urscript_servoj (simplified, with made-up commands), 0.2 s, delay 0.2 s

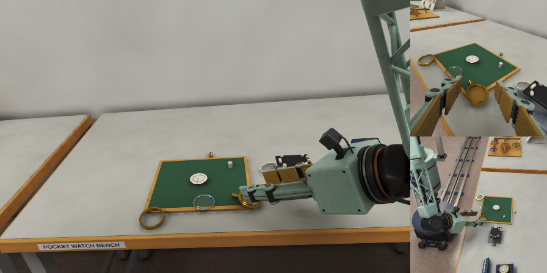R joints -28 60 89 58 74 35, 575 606 67, -65 57 -50, 69 72 -6, 70. Torso joints 156. Camera 515 73 489, -9 87 -48, 99 5 -9
servoj([-0.4945, 1.0416, 1.5471, 1.0040, 1.2997, 0.6116])
rq_move(153)
set_torso([0.156])

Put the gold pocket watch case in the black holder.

servoj([-0.4993, 1.0445, 1.5545, 1.0132, 1.2837, 0.6023])
